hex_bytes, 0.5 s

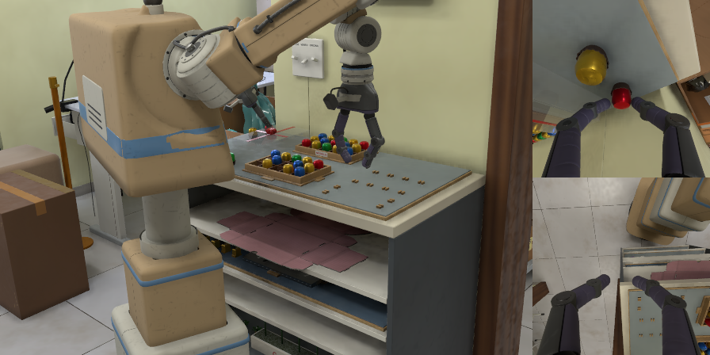R 159 367 1169, 0 100 0, -66 0 75, 30, tips 0 -24 146, 0 23 146. L -14 507 2005, 53 84 9, -16 0 99, 29, tips 0 22 146, 0 -23 146. Base. Camera 550, -1 32 95, 100 4 0

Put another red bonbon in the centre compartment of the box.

800800800800800800C24800800800800800800800800800800800800EDF8007C57EC8008507EB800800800
